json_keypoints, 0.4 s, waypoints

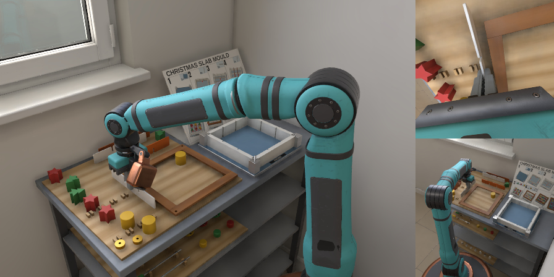R 671 -15 48, 0 0 -100, -38 -92 0, 3. Camera 114 743 753, 32 -80 -51, -93 -38 1
{"arm": {"points": [671.6, -15.0, 168.0, 675.8, -4.2, 48.0, 666.9, -25.7, 48.1]}}

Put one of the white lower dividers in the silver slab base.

{"arm": {"points": [634.8, -84.2, 208.0, 641.4, -76.5, 88.1, 627.8, -91.2, 88.0]}}
